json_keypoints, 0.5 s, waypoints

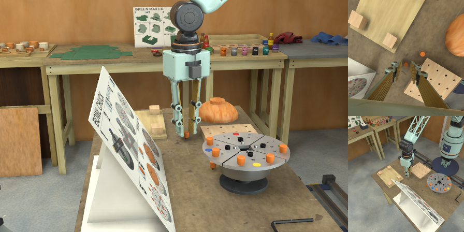R 946 65 42, 0 0 -100, -93 -37 0, 32. Base. Camera 1117 1251 507, -11 -94 -34, -99 11 -1
{"arm": {"points": [946.2, 64.7, 162.3, 970.2, 74.5, 42.3, 921.8, 55.0, 42.4]}, "base": [0.0, 0.0, 0.000]}

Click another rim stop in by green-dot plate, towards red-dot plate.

{"arm": {"points": [946.1, 64.9, 155.6, 955.6, 68.5, 35.6, 936.8, 60.9, 35.6]}}
